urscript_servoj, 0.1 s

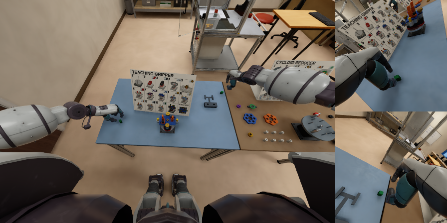R joints 71 67 -90 94 40 -39 61, 703 -462 102, 6 0 -100, 99 -12 6, 11, tips 24 35 133, 26 81 135, 9 54 92. L joints 30 80 -60 115 86 -22 -31, 446 343 55, 4 -7 -100, -62 78 -8, 13, tips 22 -34 153, 23 -82 155, 8 -54 93. Torso joints 564. Base. Head 0 60. Camera 99 0 747, 50 0 -87, 0 -100 0
servoj([1.2446, 1.1650, -1.5646, 1.6366, 0.6946, -0.6780, 1.0586]) # right
rq_move(230) # right
set_thumb([0.024, 0.035, 0.133]) # right
set_index([0.026, 0.081, 0.135]) # right
set_middle([0.009, 0.054, 0.092]) # right
servoj([0.5193, 1.3876, -1.0499, 2.0007, 1.4967, -0.3901, -0.5362]) # left
rq_move(227) # left
set_thumb([0.022, -0.034, 0.153]) # left
set_index([0.023, -0.082, 0.155]) # left
set_middle([0.008, -0.054, 0.093]) # left
set_torso([0.564])
set_base([0.000, 0.000, 0.0000])
set_head([-0.0006, 1.0511])

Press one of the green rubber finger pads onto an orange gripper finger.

servoj([1.2425, 1.1643, -1.5617, 1.6392, 0.6872, -0.6849, 1.0712]) # right
rq_move(231) # right
set_thumb([0.025, 0.035, 0.134]) # right
servoj([0.5166, 1.3864, -1.0515, 2.0005, 1.4921, -0.3864, -0.5342]) # left
rq_move(226) # left
